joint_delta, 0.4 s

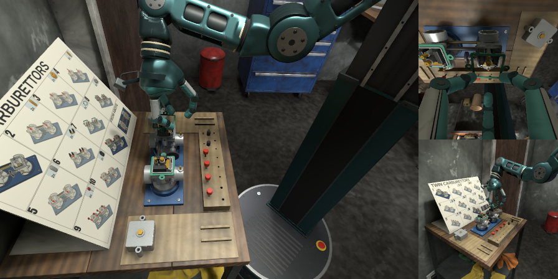R joints 52 34 68 35 -102 119, 390 -317 143, -22 17 -96, -92 -37 14, 45, tips 0 -34 152, 28 16 152, -24 14 150. Torso joints 836. Base. Camera 657 40 520, -52 -46 -72, -72 69 8

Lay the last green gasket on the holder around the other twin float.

R502514410494543446485t500504499i495497499m500499500 B500500500
